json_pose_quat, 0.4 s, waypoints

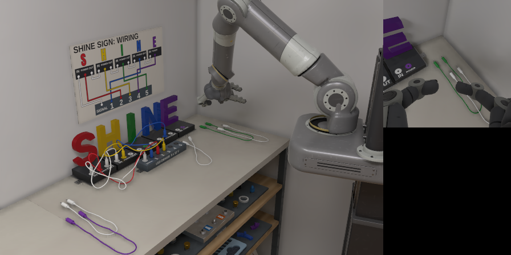R 558 -428 175, 28 -65 -70, -84 -53 15, 30, tips 0 -27 158, 30 124 157, 0 25 160, -30 125 157. Base. Camera 57 1248 804, 31 -86 -40, -94 -34 -1
{"arm": {"position": [0.558, -0.428, 0.175], "rotation": [0.243, 0.822, -0.421, 0.297], "gripper": 0.030, "thumb": [0.000, -0.027, 0.158], "index": [0.030, 0.124, 0.157], "middle": [0.000, 0.025, 0.160], "ring": [-0.030, 0.125, 0.157]}, "base": [0.000, 0.000, 0.000]}

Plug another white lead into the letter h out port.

{"arm": {"position": [0.535, -0.483, 0.072], "rotation": [0.278, 0.809, -0.356, 0.378], "index": [0.030, 0.125, 0.156], "ring": [-0.030, 0.124, 0.157]}}
